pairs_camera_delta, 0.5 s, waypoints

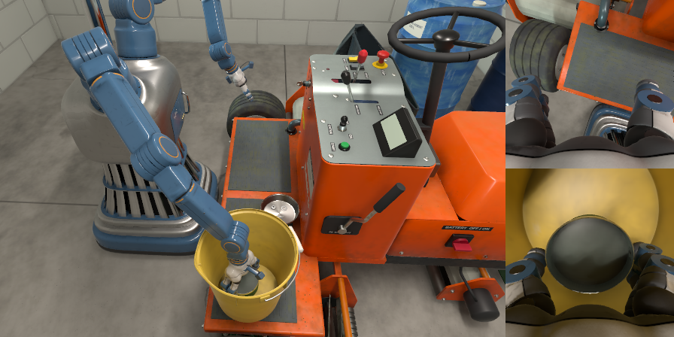R -33 356 1081, 7 75 66, -65 54 -54, 101, tips 0 -65 116, 16 59 118, -16 60 117. L -33 -358 1501, 45 52 73, 29 68 -67, 115, tips 0 72 116, 15 -71 117, -15 -70 117. Camera 1073, 0 -70 -71

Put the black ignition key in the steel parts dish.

R: position x=+0 y=+0 z=+0 rotation rx=+0.4 ry=-0.6 rz=-0.2 grip=+14 thumb thumb_x=+0 thumb_y=-7 thumb_z=+0 index index_x=+0 index_y=+12 index_z=+0 middle middle_x=+0 middle_y=+11 middle_z=+0 | L: position x=+0 y=+0 z=+0 rotation rx=-0.1 ry=+0.4 rz=+0.8 thumb thumb_x=+0 thumb_y=+0 thumb_z=+0 index index_x=+0 index_y=+0 index_z=+0 middle middle_x=+0 middle_y=+0 middle_z=+0
